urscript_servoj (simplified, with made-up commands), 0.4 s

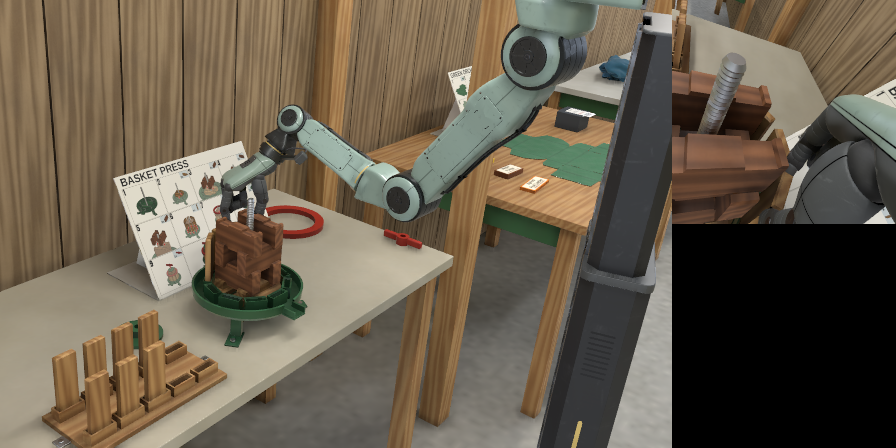R joints 20 29 79 34 -90 -50, 685 -79 189, -5 8 -100, 79 62 1, 20, tips 20 30 149, 20 84 150, 8 54 76, -13 51 67. Torso joints 748. Base. Camera -31 1373 930, 29 -86 -41, -93 -35 8
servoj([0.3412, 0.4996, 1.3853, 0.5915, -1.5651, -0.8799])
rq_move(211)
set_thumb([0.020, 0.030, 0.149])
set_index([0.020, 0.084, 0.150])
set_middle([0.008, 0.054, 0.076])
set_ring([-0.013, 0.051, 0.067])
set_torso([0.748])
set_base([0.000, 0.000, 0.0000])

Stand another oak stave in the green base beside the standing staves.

servoj([0.3406, 0.4977, 1.3787, 0.5908, -1.5566, -0.8851])
rq_move(242)
set_thumb([0.021, 0.030, 0.149])
set_index([0.020, 0.082, 0.150])
set_middle([0.008, 0.053, 0.076])
set_ring([-0.013, 0.051, 0.068])
set_base([0.000, 0.000, 0.0003])
